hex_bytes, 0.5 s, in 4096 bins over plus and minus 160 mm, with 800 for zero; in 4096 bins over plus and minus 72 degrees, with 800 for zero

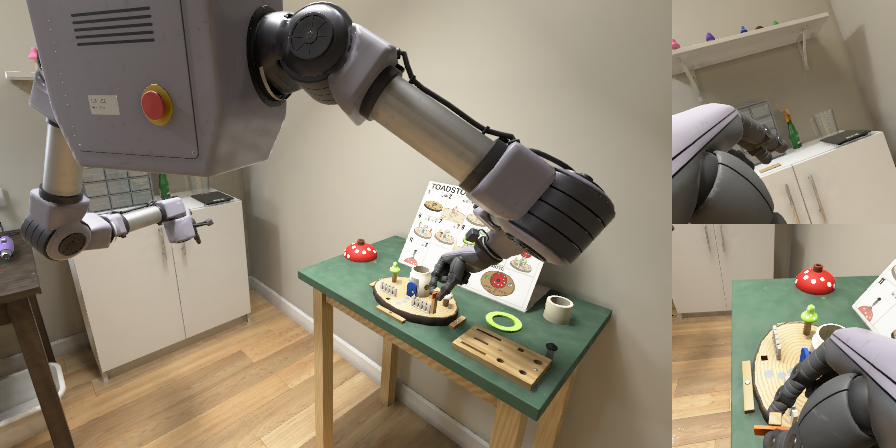R 239 419 736, -45 87 -20, -23 10 97, 1, tips 15 35 125, 21 57 125, 5 45 63, -12 43 56, -28 40 51. L -500 420 1182, -6 70 71, 49 64 -59, 96, tips 15 12 123, 26 -105 124, 5 -106 125, -16 -106 122, -40 -102 103. Base. Camera 528, 0 33 95, 100 -1 0

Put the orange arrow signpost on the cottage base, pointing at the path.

991A3F81A64885FB1BFFF800800800800800800800800800800800800800800800800800800800800800000800800800800800800800800800800800800800800800800800800
